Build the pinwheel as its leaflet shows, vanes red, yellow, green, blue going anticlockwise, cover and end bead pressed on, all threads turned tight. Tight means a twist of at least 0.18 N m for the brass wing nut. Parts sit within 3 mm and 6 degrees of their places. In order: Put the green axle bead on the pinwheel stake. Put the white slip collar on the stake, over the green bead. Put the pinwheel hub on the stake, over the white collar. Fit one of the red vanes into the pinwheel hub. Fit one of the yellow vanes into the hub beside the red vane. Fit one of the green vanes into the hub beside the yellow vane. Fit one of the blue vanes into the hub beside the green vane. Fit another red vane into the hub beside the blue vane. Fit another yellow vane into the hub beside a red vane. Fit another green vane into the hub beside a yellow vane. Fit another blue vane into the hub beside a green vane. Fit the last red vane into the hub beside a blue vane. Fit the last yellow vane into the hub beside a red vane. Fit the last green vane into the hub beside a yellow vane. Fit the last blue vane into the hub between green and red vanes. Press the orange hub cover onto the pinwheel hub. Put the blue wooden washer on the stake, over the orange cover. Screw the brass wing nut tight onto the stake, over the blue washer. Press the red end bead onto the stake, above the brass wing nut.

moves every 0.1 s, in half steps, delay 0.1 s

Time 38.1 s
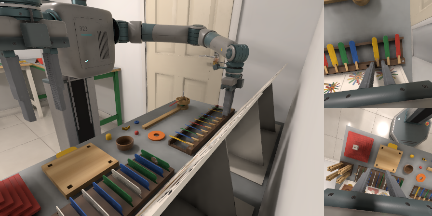C523 R443541331500600500549500587050e360482312 L578585432500600500562500578018e550500510

hold
L500498503
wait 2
L500472503
L497440503500498500500
L486398509500482500500
L468376519500464500500
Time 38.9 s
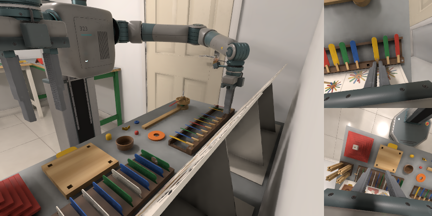C523 R443541331500600500549500587050e360482312 L579582431500600500562500579007e550499511

L444384529500436500500
L426408540500412500500
L413442547499394501500
L408468550500386503500e497466558
L403486551500382503500e497476552
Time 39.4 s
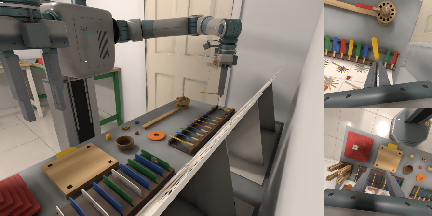C523 R442541331500600500549500587050e360482312 L568562437501600500522500598007e550487520

L402494550500380503500
L401498551500380503500
L402500553500380503500
L403500551500380503500
L403504551500380500500e495490534
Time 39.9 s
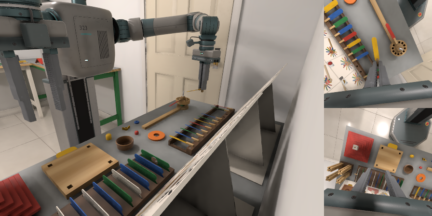C523 R442541331500600500549500587050e360482312 L549560446501600500442501582007e549483531

L405510550500382500500e495488528
L422526541500404500500
L444540529500432503500
L468538516500462503500
L486524509
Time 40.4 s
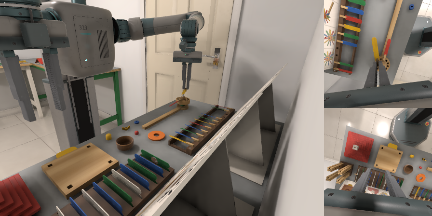C523 R442541331500600500549500587050e360482312 L531563455501600500403501522007e548482537

hold
hold
hold
hold
L499516501
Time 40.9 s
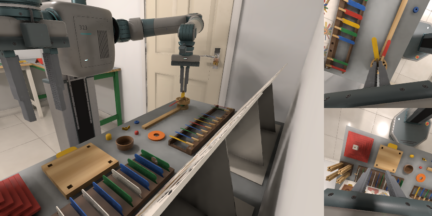C523 R443541331500600500549500587050e360482312 L530566455500600500401500515007e548484537

L499534501
L499546501
L499548501
L499542501
L499532501
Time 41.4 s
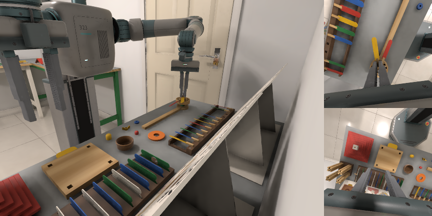C523 R443541331500600500549500587050e360482312 L530574455500600500401500515007e548488536

hold
L499508501
hold
hold
hold
L500500503500502500510
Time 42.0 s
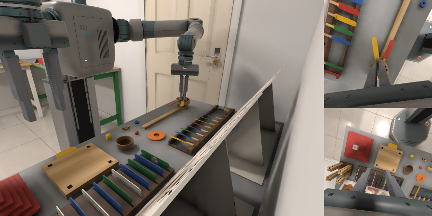C523 R443541331500600500549500587050e360482312 L530577455500600500401500515007e549490536

L500500503500502500507
hold
hold
hold
hold
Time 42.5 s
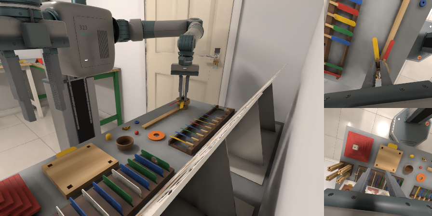C523 R443541331500600500549500587050e360482312 L530577455500600500401500516014e549490536

L499486501
L499462501e499474504
L501434501500502500500e496458504
L507408498500508500500e493444504
L525412494500530500500
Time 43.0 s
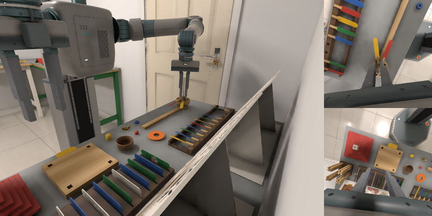C523 R443541331500600500549500587050e360481312 L530571455500600500401500516014e548487536

L555438483500562500500
L580472477500590500503
L596500473500606500500
L601514470500612500504e507520473
L601520470500614500500e506520467
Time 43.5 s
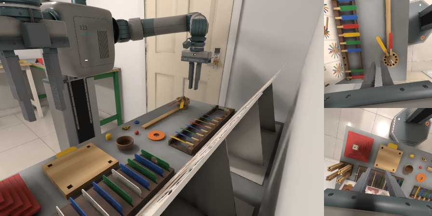C523 R443541331500600500549500587050e360482312 L543562451500600500421500561018e548483536

L601520470499616499500e506520462
L601522470499616499500e506524459
L601522470499616499503
L601522470499616499500
L601524470499614499500
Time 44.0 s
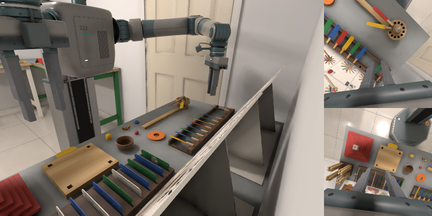C523 R443541331500600500549500587050e360482312 L564566445499600500490500599021e549487529

L598536470499612499500
L594550471499606499500
L569560480500580497500
L542560488500550497500
L520542497499524496500
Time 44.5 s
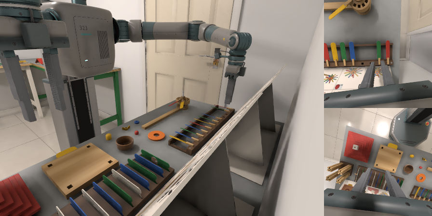C523 R443541331500600500549500587050e360482312 L582575439499600500556500583021e550495518

hold
L501506501
hold
L499500501500500500500
hold
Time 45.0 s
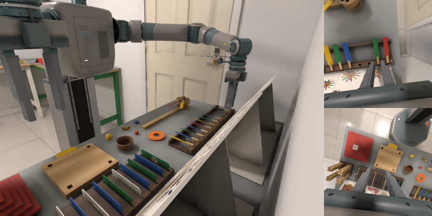C523 R442541331500600500549500587050e360482312 L584580438500600500562500578021e550498516

hold
L500510503
L500522503
L500530503
L500530503
